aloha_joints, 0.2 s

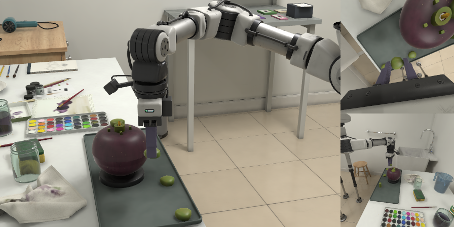R joints 40 103 -86 104 104 -90 66, 717 116 127, 0 0 -100, -2 -100 0, 34. Torso joints 525. Camera 694 1032 568, -2 -93 -37, -100 2 -1
[0.690, 1.804, -1.508, 1.812, 1.814, -1.573, 1.152, 0.31, 0.525]

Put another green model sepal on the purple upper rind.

[0.673, 1.786, -1.470, 1.653, 1.794, -1.655, 0.637, 0.25, 0.525]
